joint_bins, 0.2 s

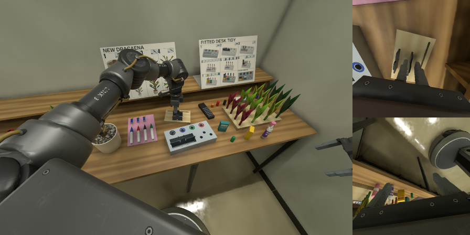R joints 97 54 -109 67 -72 33 16, 560 -452 132, 0 42 -91, -100 0 0, 110. L joints 94 13 -126 51 -64 24 60, 668 252 68, 0 0 -100, 95 30 0, 18. Torso joints 672. Base. Head 22 47. Camera 124 30 628, 63 25 -73, 37 -93 0

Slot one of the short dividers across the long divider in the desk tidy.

128 128 128 128 128 128 128 255 125 127 127 124 130 129 127 0 128 128 128 128 128 128
